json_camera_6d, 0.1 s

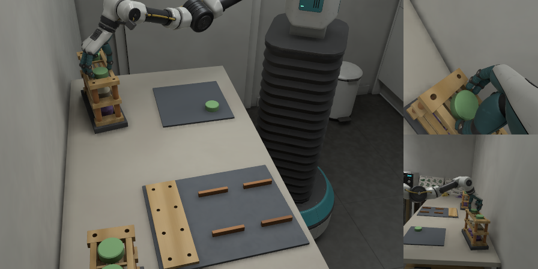R -348 -219 1429, -3 78 62, -74 41 -54, 55, tips 16 10 124, 24 80 126, 6 80 126, -10 42 57, -22 41 52. Base. Camera 912, 1 -79 -61
{"arm": {"position": [-0.348, -0.219, 1.429], "rotation": [0.676, 0.476, -0.563, -0.736, 0.406, -0.542], "gripper": 0.055, "thumb": [0.016, 0.010, 0.124], "index": [0.024, 0.080, 0.126], "middle": [0.006, 0.080, 0.126], "ring": [-0.010, 0.042, 0.057], "little": [-0.022, 0.041, 0.052]}, "base": [0.000, 0.000, 0.000]}

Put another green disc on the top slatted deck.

{"arm": {"position": [-0.340, -0.237, 1.417], "rotation": [0.702, 0.461, -0.544, -0.712, 0.423, -0.561], "gripper": 0.075, "thumb": [0.016, 0.003, 0.124], "index": [0.024, 0.091, 0.126], "middle": [0.006, 0.091, 0.126], "ring": [-0.010, 0.041, 0.060], "little": [-0.022, 0.040, 0.056]}, "base": [0.000, 0.000, 0.000]}
